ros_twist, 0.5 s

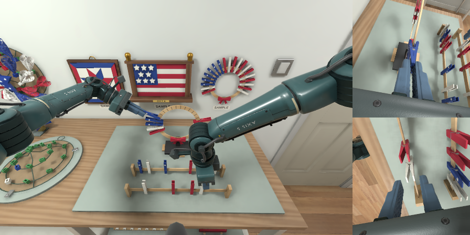R 384 -97 969, 0 -17 -99, 100 -1 0, 28. L 624 146 1084, -1 -83 -56, -100 1 0, 6. Base. Camera 116 0 1435, 80 0 -60, 0 -100 0

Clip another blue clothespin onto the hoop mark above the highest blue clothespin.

right_twist: {linear: {x: 0.000, y: -0.001, z: -0.015}, angular: {x: 0.00, y: 0.00, z: 0.00}}
right_gripper: {position: 0.028}
left_twist: {linear: {x: -0.001, y: -0.027, z: -0.012}, angular: {x: 0.00, y: 0.00, z: 0.00}}
left_gripper: {position: 0.000}
cmd_vel: {linear: {x: 0.000, y: 0.000}, angular: {z: 0.000}}
